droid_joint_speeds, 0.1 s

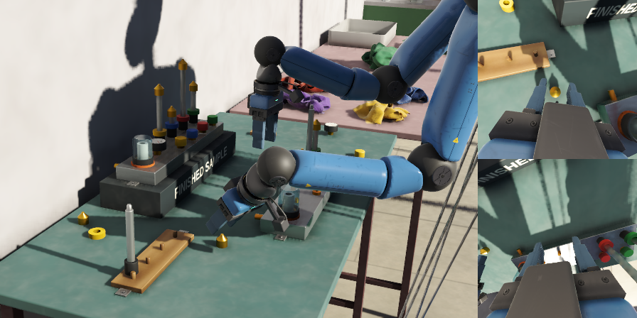R joints -30 33 78 0 -111 37, 552 53 148, 2 0 -100, -14 -99 0, 57. L joints 31 5 94 32 -76 -56, 545 356 55, 59 -26 -77, -40 -92 0, 42. Torso joints 725. Base. Camera 109 1485 655, 31 -88 -35, -94 -35 3

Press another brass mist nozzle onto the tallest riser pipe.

[0.46, -0.03, -0.02, 0.04, 0.05, -0.84, 0.34, 0.00, 0.01, -0.01, 0.00, 0.00, 0.00, 0.56, 0.000, 0.000, 0.000, 0.00]
